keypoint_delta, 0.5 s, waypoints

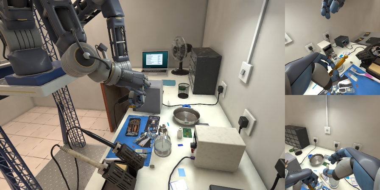R -26 189 457, 13 69 71, 98 1 -19, 24, tips 13 21 104, 20 58 105, 5 58 105, -9 34 55. L -47 331 527, -14 88 -46, -92 5 39, 1, tips 16 -27 90, 17 -44 92, 5 -38 53, -9 -36 47. Camera 516, -3 45 89, 100 6 0

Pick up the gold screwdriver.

R504508517495500502503501500i500500500m500500500r500500500 L542475554503460441496462451t501492497i500507496m500500501r500500501
